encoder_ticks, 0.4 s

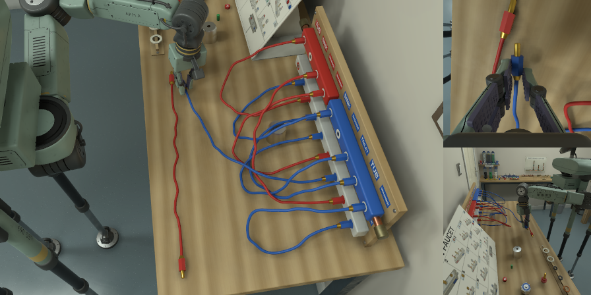R joints -95 107 77 120 -112 -100 -132, 533 224 50, -12 5 -99, 96 26 -10, 14. Torso joints 585. Base. Camera 516 -519 935, 8 51 -86, 99 -16 0
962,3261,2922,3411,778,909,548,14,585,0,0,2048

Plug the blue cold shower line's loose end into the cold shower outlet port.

1073,3302,2811,3335,750,859,759,0,586,0,0,2048
